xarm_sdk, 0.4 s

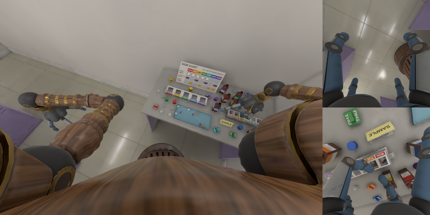R 393 -630 90, 0 0 -100, 100 -7 0, 23, tips 0 -21 163, 146 0 157, 0 22 163, -146 0 157. L 437 651 73, 0 1 -100, 69 -73 0, 195, tips 0 110 179, 110 0 179, 0 -110 179, -110 0 179. Camera 97 -7 842, 44 -3 -90, -8 -100 0
right.set_servo_cartesian([393.2, -630.3, 90.4, -180.0, 0.2, 85.8])
right.set_gripper_position(102)
right.move_thumb(0.0, -21.5, 162.6)
right.move_index(146.2, 0.1, 157.3)
right.move_middle(0.0, 21.5, 163.0)
right.move_ring(-146.2, 0.1, 157.4)
left.set_servo_cartesian([436.6, 651.0, 72.5, -179.8, -0.3, 43.4])
left.set_gripper_position(850)
left.move_thumb(0.0, 109.7, 178.9)
left.move_index(109.8, 0.0, 178.8)
left.move_middle(0.0, -109.8, 178.8)
left.move_ring(-109.8, 0.0, 178.8)

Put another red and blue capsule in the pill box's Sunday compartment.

right.set_servo_cartesian([406.9, -534.3, 119.7, -179.5, -0.1, 91.8])
right.move_thumb(0.0, -21.1, 162.5)
right.move_index(146.6, 0.1, 156.6)
right.move_middle(0.0, 21.2, 162.9)
right.move_ring(-145.7, 0.1, 157.8)
left.set_servo_cartesian([436.9, 650.5, 71.7, -179.9, -0.2, 43.4])
